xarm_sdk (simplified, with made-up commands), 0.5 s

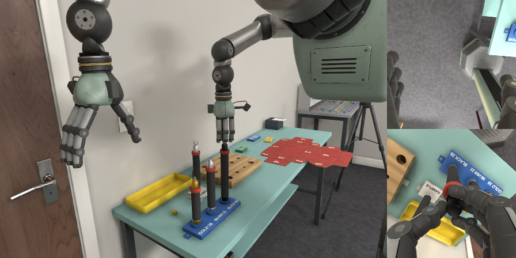R 438 -81 243, 0 -1 -100, -64 77 0, 13, tips 0 -13 144, 23 6 144, 0 18 147, -23 5 144. L 407 420 367, 1 0 -100, 0 -100 0, 126, tips 0 76 145, 23 -74 147, 0 -74 147, -23 -74 147. Base. Camera -41 688 524, 61 -75 -26, -78 -62 -4
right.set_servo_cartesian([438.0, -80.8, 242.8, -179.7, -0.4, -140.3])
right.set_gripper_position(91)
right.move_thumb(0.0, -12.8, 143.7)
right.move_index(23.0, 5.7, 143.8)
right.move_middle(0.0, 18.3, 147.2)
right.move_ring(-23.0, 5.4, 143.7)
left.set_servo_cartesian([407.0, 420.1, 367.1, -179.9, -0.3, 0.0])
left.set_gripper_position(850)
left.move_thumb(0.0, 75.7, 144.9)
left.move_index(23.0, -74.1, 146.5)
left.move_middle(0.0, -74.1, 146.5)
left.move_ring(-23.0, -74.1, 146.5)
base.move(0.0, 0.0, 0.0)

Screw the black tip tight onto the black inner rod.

right.set_servo_cartesian([436.8, -81.2, 242.9, -179.5, 0.2, -203.9])
right.set_gripper_position(0)
right.move_thumb(0.0, -1.0, 138.4)
right.move_index(23.0, 5.5, 143.8)
right.move_middle(0.0, 0.3, 141.1)
right.move_ring(-23.0, 5.3, 143.8)
left.set_servo_cartesian([406.8, 420.2, 367.0, -179.8, -0.3, 0.0])
base.move(0.0, -0.1, 0.0)
